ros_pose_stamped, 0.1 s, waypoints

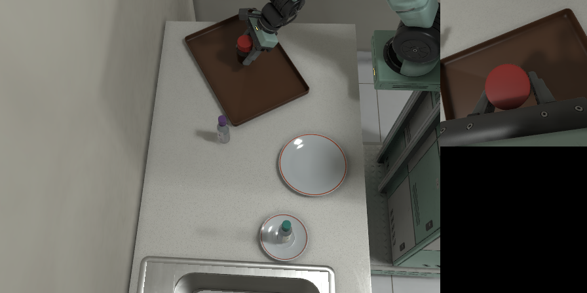R 677 -177 72, 52 20 -83, 36 -93 0, 54. Camera 626 683 1285, 8 -41 -91, -100 -6 -6
pose: {position: {x: 0.6765, y: -0.1767, z: 0.0716}, orientation: {x: -0.941, y: -0.175, z: -0.286, w: 0.053}}
gripper: {position: 0.0536}

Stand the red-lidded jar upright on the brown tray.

pose: {position: {x: 0.6760, y: -0.1768, z: 0.0593}, orientation: {x: -0.940, y: -0.175, z: -0.286, w: 0.053}}
gripper: {position: 0.0467}
